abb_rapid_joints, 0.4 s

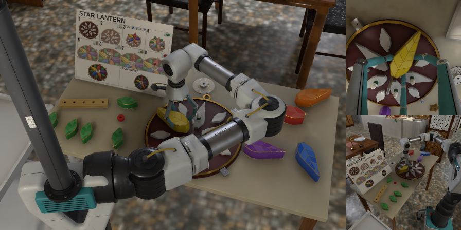R joints 90 70 -90 106 -93 86 -101, 479 -317 51, 1 0 -100, 74 -67 1, 64, tips 0 -39 199, 34 19 199, -33 19 199. Torso joints 294. Base. Camera -511 -263 1304, 63 -2 -78, -8 -100 -4
MoveAbsJ [90.4,69.6,-90.0,106.2,-93.4,85.9,-101.2], vmax, fine, tool0;
g_MoveTo 64.0;
Set_thumb [0.0,-38.8,199.5];
Set_index [33.6,19.1,199.3];
Set_middle [-32.6,19.2,199.3];
Set_torso [293.9];
Set_base [0.0,0.0,0.0];

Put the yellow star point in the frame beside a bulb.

MoveAbsJ [90.1,69.6,-90.2,106.2,-93.6,85.5,-101.2], vmax, fine, tool0;
g_MoveTo 66.0;
Set_thumb [0.0,-40.1,199.7];
Set_index [34.7,19.6,199.5];
Set_middle [-33.7,19.9,199.4];
Set_base [0.2,0.0,0.0];
